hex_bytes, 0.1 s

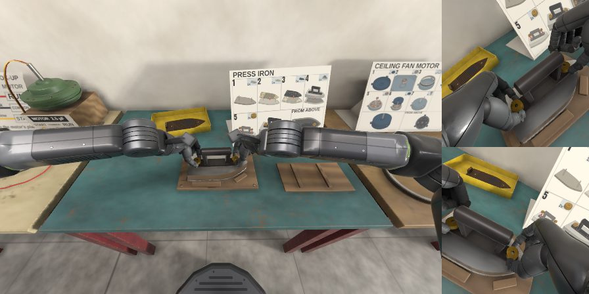R 53 409 327, -29 96 -4, -10 1 99, 9, tips 14 30 124, 16 65 125, 7 43 66, -10 40 59, -21 40 53. L -83 410 319, 27 96 -8, -23 -1 -97, 8, tips 16 -31 124, 15 -65 125, 7 -43 68, -10 -40 60, -21 -39 54. Base. Head 0 37. Camera 480, 0 73 68, 100 0 0

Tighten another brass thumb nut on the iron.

8077FF7FE74580CA74FFF7FC81A7F98007F07F880080E7F48008008008008008007FB7FE7FA79A7FC977FFF8008008008008008008017FF7ED800800800800800800800800800800800
